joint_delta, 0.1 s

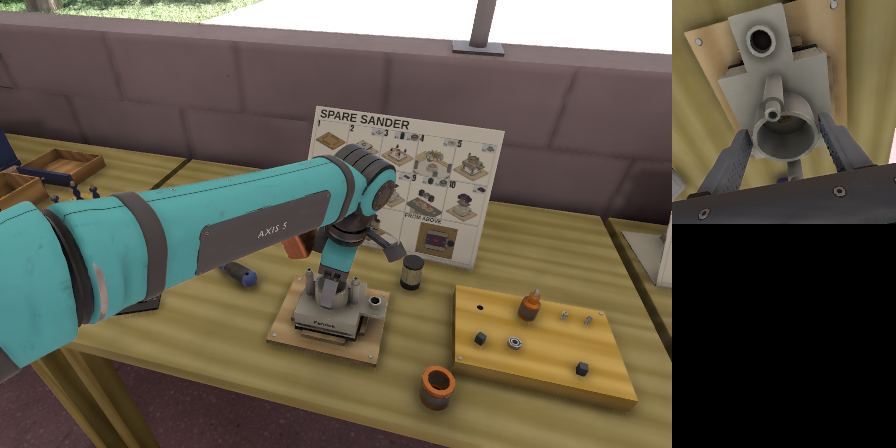R joints 16 -4 107 9 81 -117, 584 -116 931, -3 17 -99, -99 -17 0, 67. Camera 138 -316 1434, 73 32 -60, 41 -91 1

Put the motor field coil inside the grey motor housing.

R505495460499545508500
